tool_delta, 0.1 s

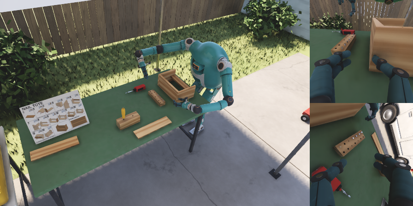R -18 1169 1609, 37 64 -67, -6 -70 -71, 65, tips 0 -44 146, 12 39 147, -12 38 146. L 272 1285 1420, -63 25 73, 76 4 65, 50, tips 0 34 145, 12 -33 146, -12 -33 146. Base. Camera 1359, 3 68 73, 100 -5 0

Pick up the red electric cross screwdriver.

R487494498515494491498t500503500i500499500m500501500 L500500500500500500501t500500500i500499500m500500500 B500500500
